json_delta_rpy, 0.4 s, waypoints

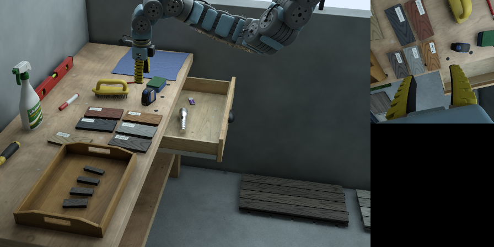R 636 -148 994, 0 0 -100, -20 -98 0, 74. Base. Camera 504 1372 1776, -2 -84 -55, -100 1 3

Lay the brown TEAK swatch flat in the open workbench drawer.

{"arm": {"position": {"x": -0.4, "y": -0.1, "z": -100.3}, "grip": 0.80}, "base": {"forward": -0.2, "left": 0.1, "turn_left": 0.0}}
